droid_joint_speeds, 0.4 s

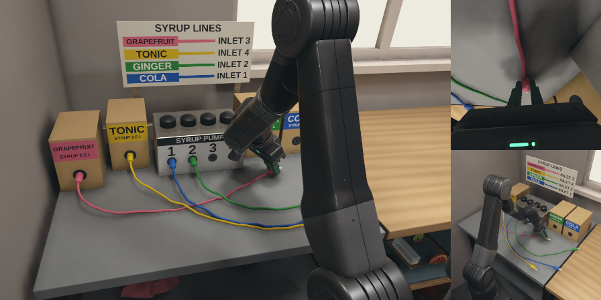R joints -23 37 100 -40 46 110, 560 43 24, 25 -40 -88, 85 53 0, 16. Torso joints 337. Camera -271 242 575, 86 -5 -51, -3 -100 5

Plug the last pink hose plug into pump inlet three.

[-0.16, -0.24, 0.08, 0.03, -0.08, -0.52, 1.00, 0.000]
